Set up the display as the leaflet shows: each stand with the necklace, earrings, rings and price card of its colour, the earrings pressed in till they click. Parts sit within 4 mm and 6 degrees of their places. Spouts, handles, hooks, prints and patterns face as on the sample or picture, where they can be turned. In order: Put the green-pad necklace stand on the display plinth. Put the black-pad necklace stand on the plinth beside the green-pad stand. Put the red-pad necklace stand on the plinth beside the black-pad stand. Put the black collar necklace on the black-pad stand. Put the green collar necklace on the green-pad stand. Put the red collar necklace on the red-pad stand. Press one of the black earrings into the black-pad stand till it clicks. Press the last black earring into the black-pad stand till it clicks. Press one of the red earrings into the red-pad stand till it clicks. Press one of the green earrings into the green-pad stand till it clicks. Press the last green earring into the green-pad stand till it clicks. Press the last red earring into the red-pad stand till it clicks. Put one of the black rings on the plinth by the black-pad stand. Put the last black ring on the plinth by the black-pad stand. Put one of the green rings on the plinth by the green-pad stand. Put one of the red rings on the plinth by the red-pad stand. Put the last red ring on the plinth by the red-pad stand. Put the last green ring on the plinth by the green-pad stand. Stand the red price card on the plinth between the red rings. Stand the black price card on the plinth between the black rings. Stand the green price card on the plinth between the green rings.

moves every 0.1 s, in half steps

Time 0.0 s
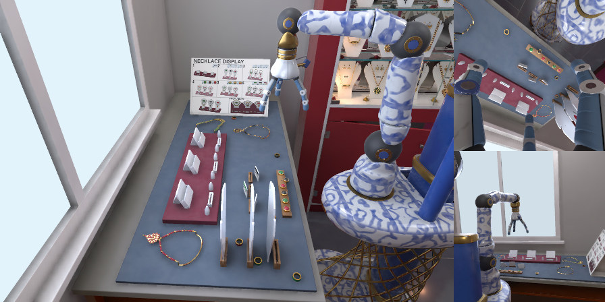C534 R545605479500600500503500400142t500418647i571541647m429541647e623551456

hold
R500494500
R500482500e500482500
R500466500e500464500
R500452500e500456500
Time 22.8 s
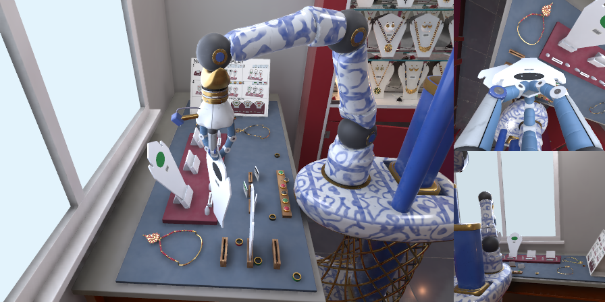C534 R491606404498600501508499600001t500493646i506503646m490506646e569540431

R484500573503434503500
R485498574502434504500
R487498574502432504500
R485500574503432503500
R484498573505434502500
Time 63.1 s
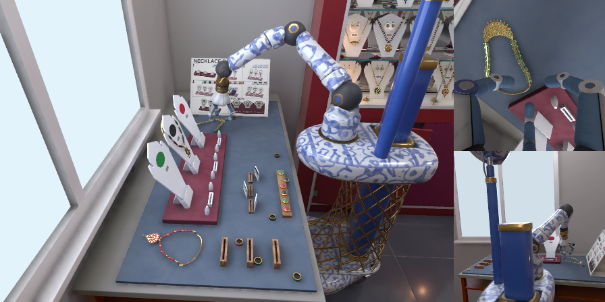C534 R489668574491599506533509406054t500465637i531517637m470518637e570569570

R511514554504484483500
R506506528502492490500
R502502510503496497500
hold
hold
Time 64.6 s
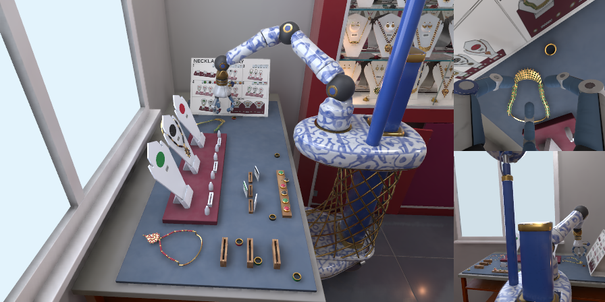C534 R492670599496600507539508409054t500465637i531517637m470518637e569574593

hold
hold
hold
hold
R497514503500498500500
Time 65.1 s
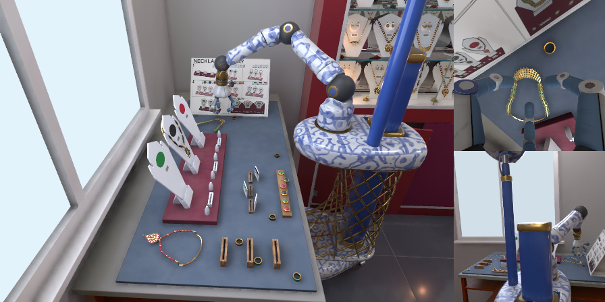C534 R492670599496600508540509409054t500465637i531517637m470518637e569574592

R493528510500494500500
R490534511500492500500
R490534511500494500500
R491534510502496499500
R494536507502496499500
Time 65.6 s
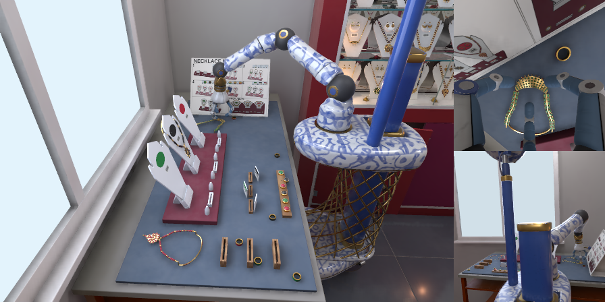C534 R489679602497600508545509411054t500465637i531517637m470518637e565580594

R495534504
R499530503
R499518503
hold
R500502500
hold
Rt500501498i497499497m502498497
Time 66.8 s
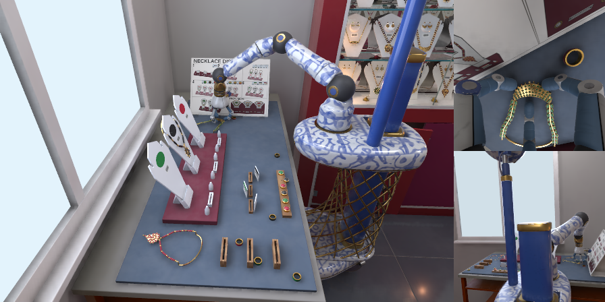C534 R489685602496600508545509411044t500470633i526515633m474514633e563584594

R500504500t500502500m499501500
Rt500502500i500500499
Rt500505500
Rt500505500
Rt500504500
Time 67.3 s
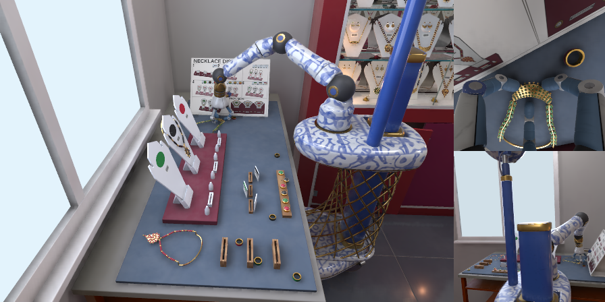C534 R489685602496600508545509411041t500475633i526515632m474515632e563584594

Rt500500499i498499500m502499500
Rt500502498i494497498m506496498
R500498500t500505496i490495495m510494495
R500488500t500507496i489494494m511494494
R500476500i489495495
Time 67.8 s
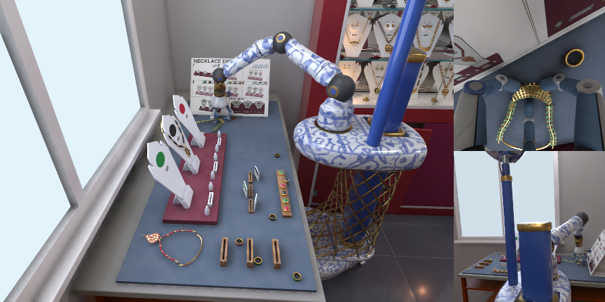C534 R489685602496600508545509411038t500475632i525512632m475514632e563584594

R500466500i490497495m511494495
R500460500i490499496
R500460500
R500468500
R500482500
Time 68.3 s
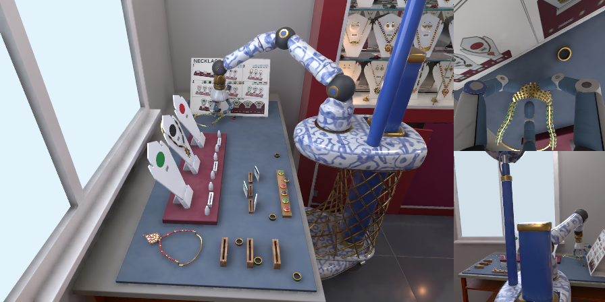C534 R489675602496600508545509411038t500476632i525511632m475514631e565579593

hold
Ri489500495m510493495
hold
R499498498498502501500
R499488494496508506500
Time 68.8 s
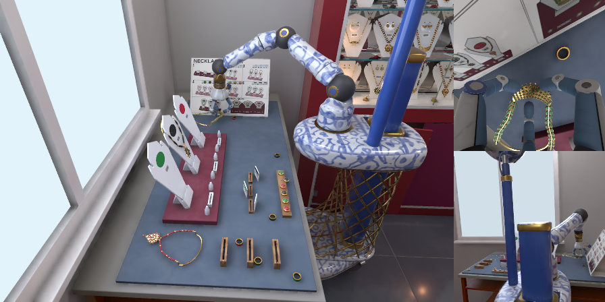C534 R489674602496600508545509411038t500476632i524512632m474514631e566578593

R498476490495514513500
R496460482494524520500e537464504
R493446475491534528500
R493436468488540533500
R492430466487544536500
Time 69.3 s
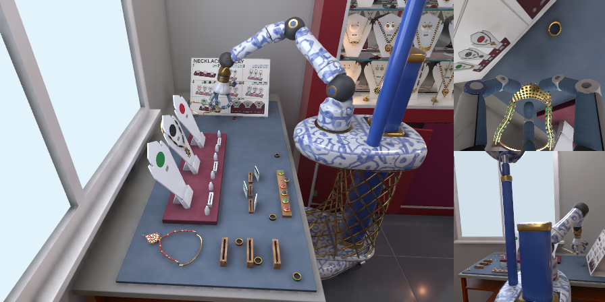C534 R487663597476597504519509402038t500476632i524512632m474514632e575567592

R490430463486546537500
R489432459484546538500i489500495
R486436449482546538500
R482444438482546538500
R474458426483542536500
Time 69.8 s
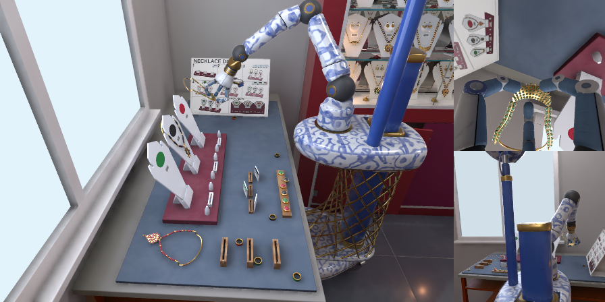C534 R482645584446584508475493403038t500476632i523513632m473514632e585548576

R471472419481534532500
R473484424483526527500
R479492437486518519500
R480494445489514516500
R483496455492512512500
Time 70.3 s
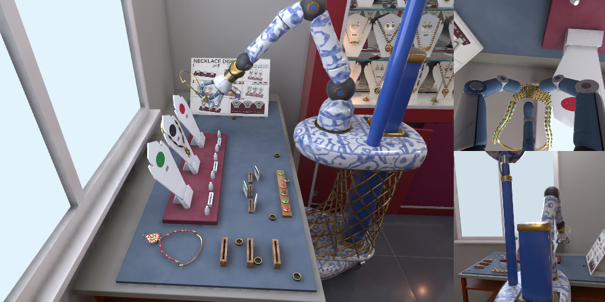C534 R475641565431572510458472414038t500476632i523513632m473514632e579542546

R487496466495508509500
R494500485497504503500
R498500496
hold
hold
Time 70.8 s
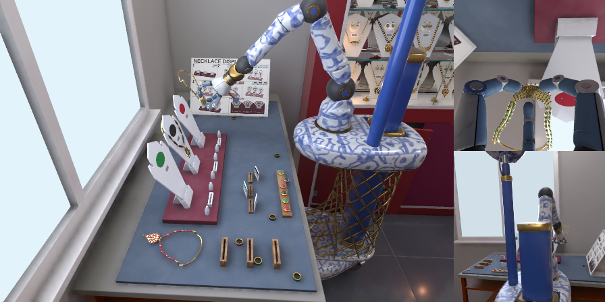C534 R473640560429569511456468416038t500476632i523513632m473514632e577542539

R501500502
B500504500
B501510500
R501500497501500502500t500505498i490500496 B501516500
R499500498 B501521500
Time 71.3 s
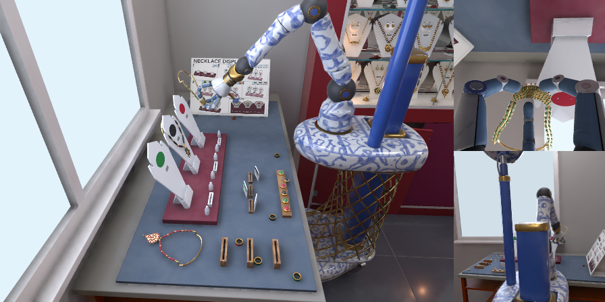C534 R473640557429569511456468416038t500476632i523513632m473514632e577542535

B501526500
B502532500
B502537500
B502541500
B502545500
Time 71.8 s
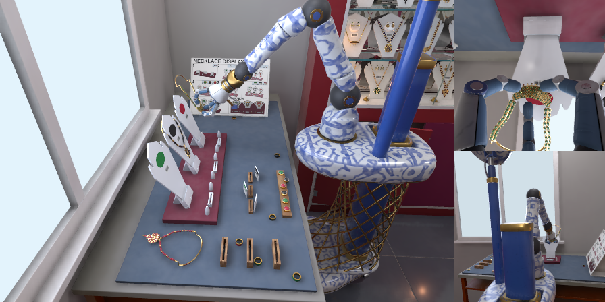C534 R471640539428569511456468416038t500476632i523514632m473513632e575542517

Ri491498495m513495495 B503548500
B503552500
B503554501
B503555501
B503556500
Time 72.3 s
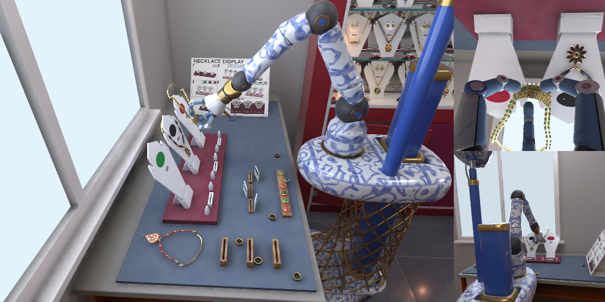C534 R468640511428569511456468416038t500476632i523514632m474514632e571542489

B503557500
B503557500
B503556500
B503554500
B503553500
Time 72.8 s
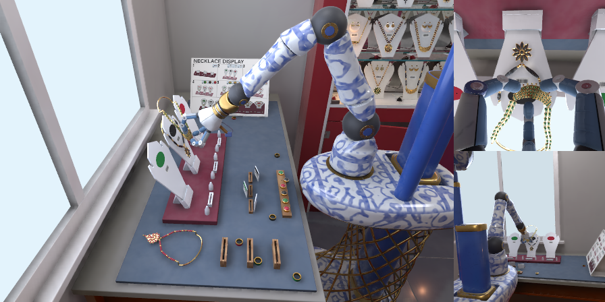C534 R464640483428569511456468416038t500476632i523514632m474514632e568542459

B502550500
B502547500
B502542500
B502538500
Rm513496496 B502534500
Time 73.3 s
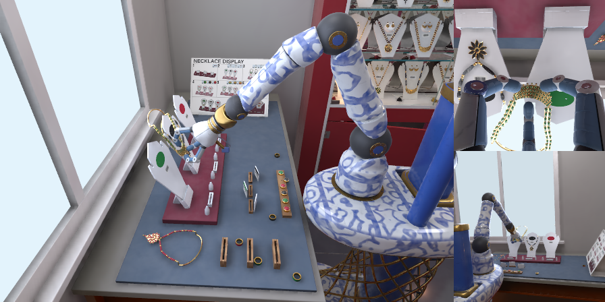C534 R461640456428569511456468416038t500476632i523514632m474514632e565542434

B502529501
B502524501
Rt500504497m512495495 B501518500
B500512499
B500506500
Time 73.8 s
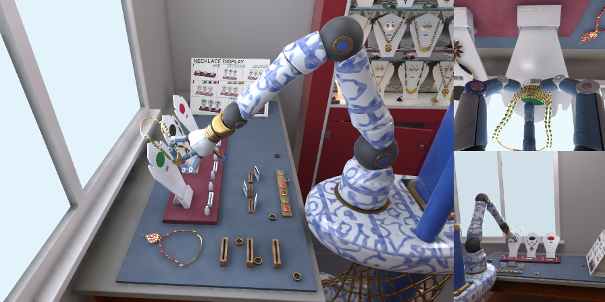C534 R460640444428569511456468416038t500476632i524514632m474515632e563542422

hold
hold
hold
hold
R500508496
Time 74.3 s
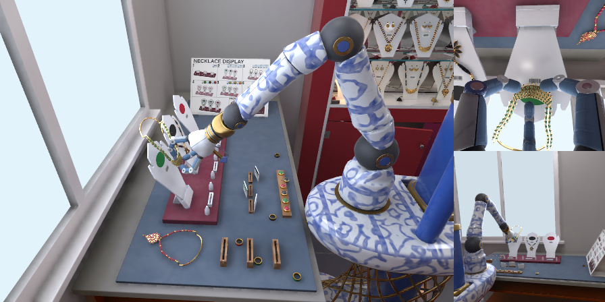C534 R460640444428569511457468416038t500476632i524514632m474515632e563542422

R499514492
R498516490
R499512492
R500506496
R501502497
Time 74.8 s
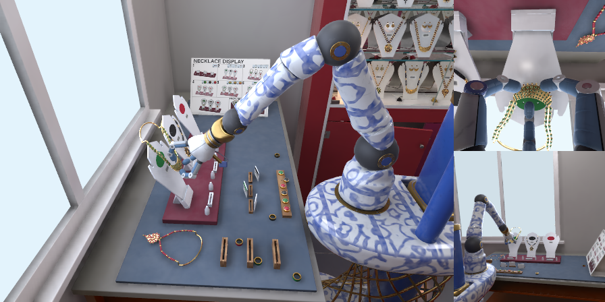C534 R459644442428569511457468416038t500476632i524514632m474515632e561543419

hold
hold
R501514502503496497500
R501530502506490493500
R501536502508486492500i490498494
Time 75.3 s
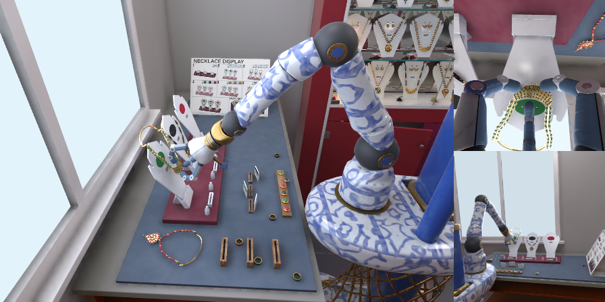C534 R460647441430570510459471414038t500476632i524514632m474515632e559545420

R503536501508486492500t500504498
R508534499506490493500
R509532500
R511530500500498500500
R509526500499498503500
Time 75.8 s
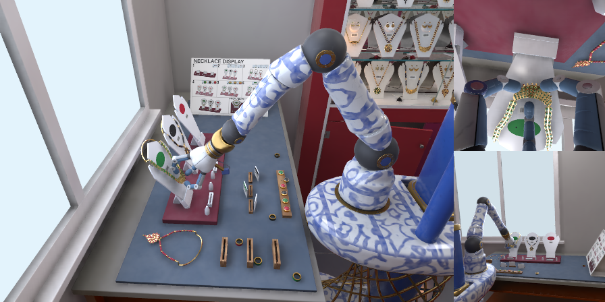C534 R461656441432573508464476410038t500476632i524514632m474515632e554548420

R504524500501500506500
R500524500501500508500
R495520498500500511500
R492514501501500513500
R492512501501502513500i489499495
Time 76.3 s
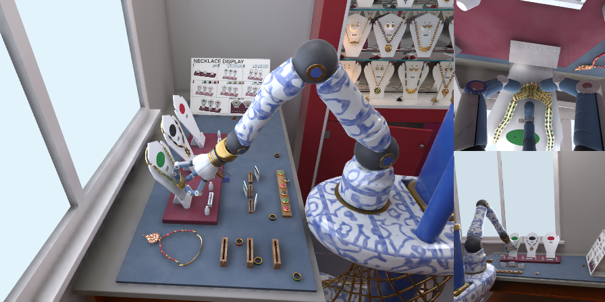C534 R461662442426567508467474409038t500476632i524513632m474515632e548553414

R491510500500502511500
R494506501501500506500
Rt500503498m512494495
hold
hold
R502500499t500502499i494500498m506497498
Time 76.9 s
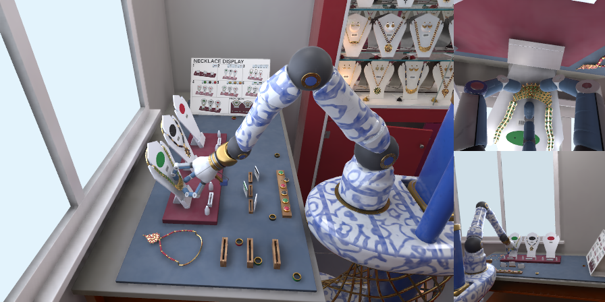C534 R459663442423563508468473409038t500477632i524513632m474515632e546555412

Rt500501500i500500501m501500500
R502500499t500499500i501501500m500501500
R502500499t500498500i502501500m499501500
Rt500497500i503502500m499501502
Rt500497500i503502501m498501503
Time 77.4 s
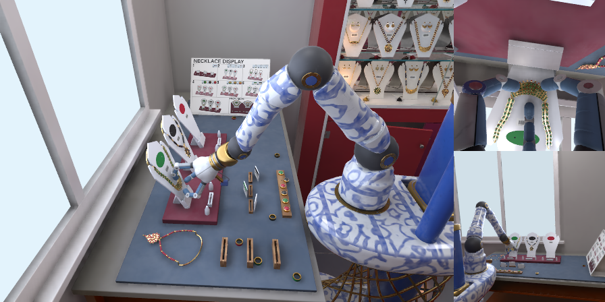C534 R460663442423563508468473409043t500474632i526515632m472516634e546555412

Rt500494501i503502501m498501503
R504496500m500500501
R517486499t500494504i503502504m497502504
R533474496t500496503i503502504m498501502
R555462496
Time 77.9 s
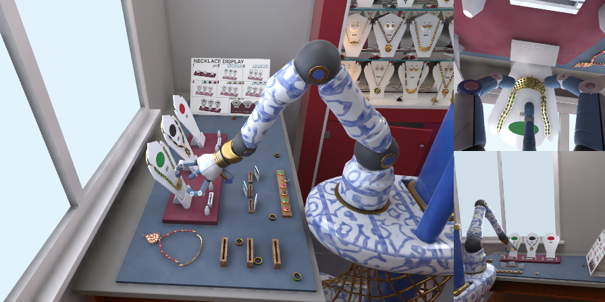C534 R463660441423563508468473409053t500467636i530517636m469518638e549552412

R565460489496504500500
R557468471483516496500
R538480453468530492500
R516490441458542490500
R501496436454546489500
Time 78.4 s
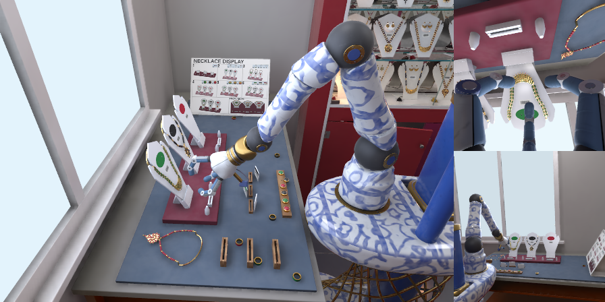C534 R475653431429569510446455429055t500466636i531518637m469518637e564542411

R494500437452548490500
R490500441452550490500
R486502447454550489500
R485504454457552490500
R480506465459554492500
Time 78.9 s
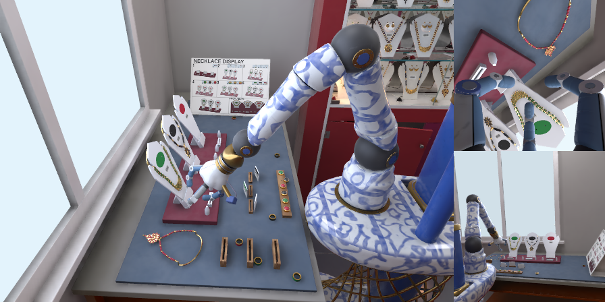C534 R473654416440580510420442487055t500466636i531518637m469518637e565543405

R475508474461556491500
R472512481465556489500
R469512485467558490500
R470512487467558490500
R471512489467558490500
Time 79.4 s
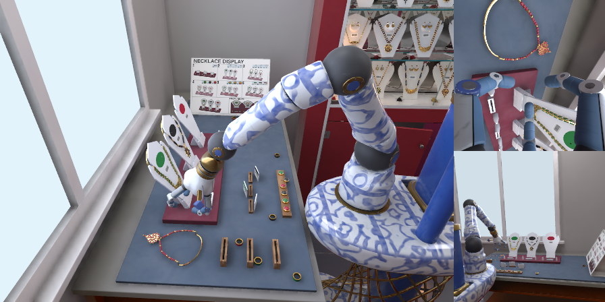C534 R466657411455589511424456548055t500466636i531518637m469518637e558551394

R469512489467558490500
R468512488467560490500
R469514489470562491500
R469514489473562492500
R468514488476562491500
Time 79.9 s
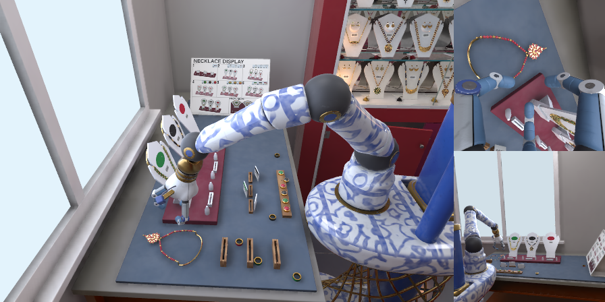C534 R458661408469595507463481591055t500466636i531518637m469518637e548562387

R468512488480564489500
R468512488484566489500
R469514489486566489500
R469514489486566489500
R469514489486566489500
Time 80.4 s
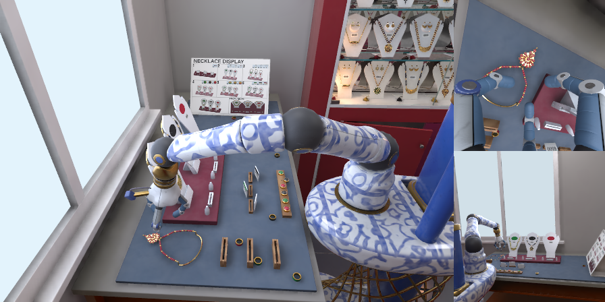C534 R450665404485599508522496597055t500466636i531518637m469518637e537579384

R469514489486566489500
R468514488486566489500
R471512489487560490500
R474510491490552491500
R482508495492540492500
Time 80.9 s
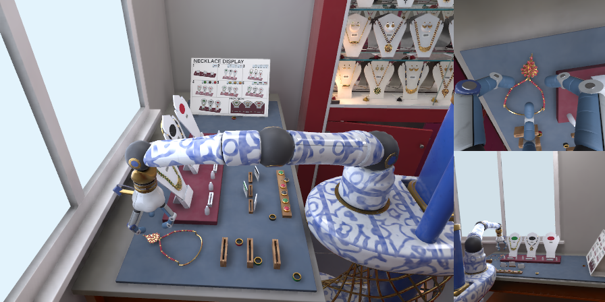C534 R443669402498600502570499572055t500466636i531518637m469518637e526596394

R489506496494526496500
R495502498496512500500
hold
hold
R498520501500498500500
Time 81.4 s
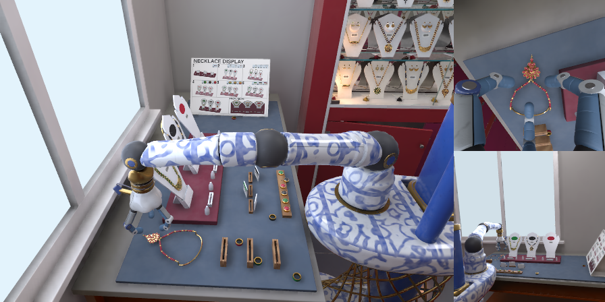C534 R442670401499600500575500566055t500466636i531518637m469518637e523599398

R499540503
R498552505500498500500
R500552504500498500500
R501546502
R500534500
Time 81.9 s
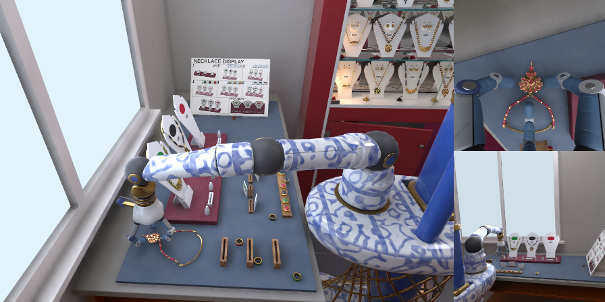C534 R442682402500600500574500567055t500466636i531518637m469518637e522606399

R500520500
hold
hold
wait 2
R500502500t500501499i498499497m502499497
R500504500t500506497i496498496m504498496
